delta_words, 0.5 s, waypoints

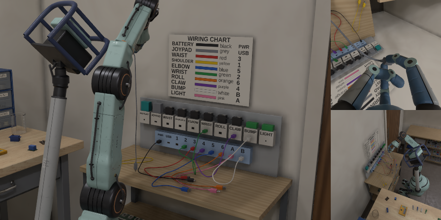R -130 120 1628, -25 70 68, -22 -72 66, 18, tips 0 28 101, 11 1 143, -12 2 144. Base. Camera 652, 0 22 98, 100 -1 0

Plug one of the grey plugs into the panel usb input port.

R right 0 close 15t500500501i481499490m519498489 B500500500
